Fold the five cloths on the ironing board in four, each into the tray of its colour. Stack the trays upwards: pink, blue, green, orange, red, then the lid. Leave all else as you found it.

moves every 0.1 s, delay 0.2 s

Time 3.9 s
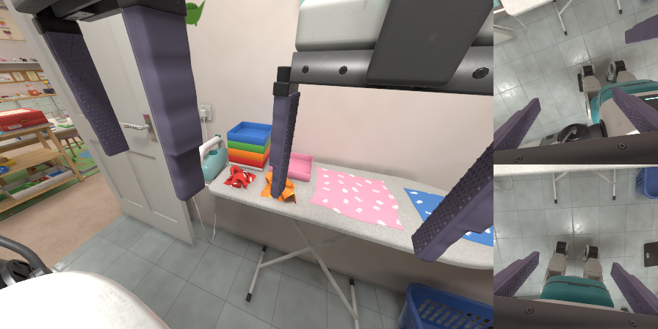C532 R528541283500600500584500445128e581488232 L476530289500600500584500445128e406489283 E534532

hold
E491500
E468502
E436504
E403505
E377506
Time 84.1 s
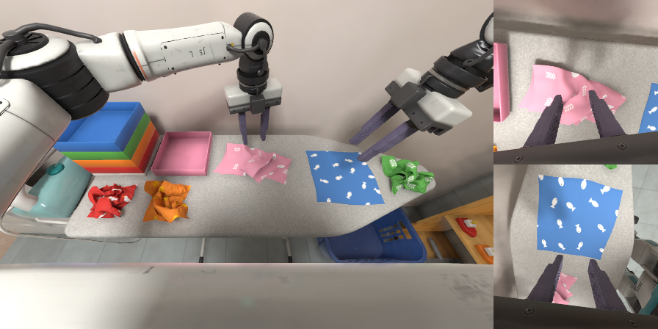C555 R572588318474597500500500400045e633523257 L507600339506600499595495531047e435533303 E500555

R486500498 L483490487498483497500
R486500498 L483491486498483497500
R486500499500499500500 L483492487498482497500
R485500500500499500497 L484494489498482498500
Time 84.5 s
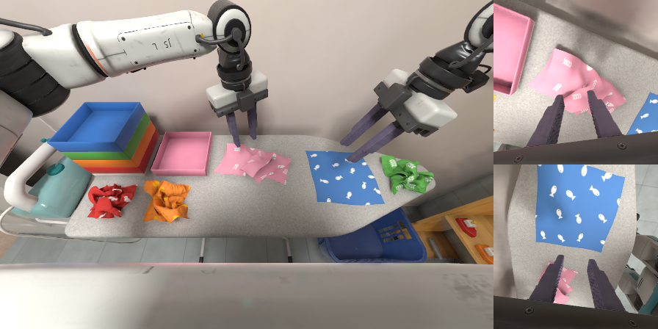C555 R565588317474597500500500400042e632521260 L499595332511599499581491557042e423532301 E500555

R484500500 L486496490498483498500
R484500500 L487497490497483497500
R484501500 L487497491496483497500
R484501500e493493508 L487497491496484498500
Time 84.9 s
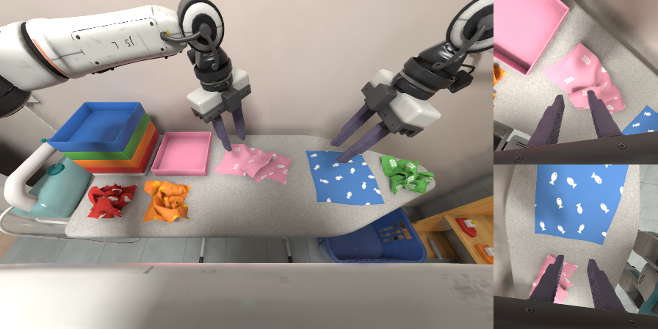C555 R559588317475597500501500400041e629519264 L493593328515599500565490575042e413532297 E500555

R485501500 L487498491496484498500
R486501500 L488498492496484498500
R486502499 L488498493497485498500
R486502500 L489498493497485497500
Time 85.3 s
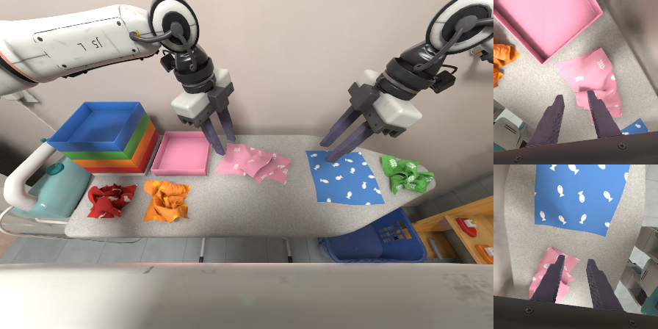C555 R553588317475597500501500400039e625517268 L487592324519598499544492590042e405532294 E500555

R486502500 L489498494497485497500e485496490
R487502500 L489499494496486498500e487497491
R488503500 L490499495497487498500
R489503500 L491499495497487498500
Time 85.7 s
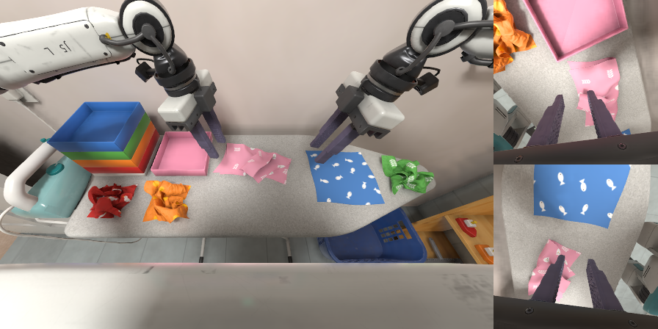C555 R546589316475597500501500400039e622516271 L482591321523597499519496598042e399531289 E500555

R490502500 L491499495497488498500
R491501500 L492500496498489499500
L496500498
R498500500 L499500499499498500500
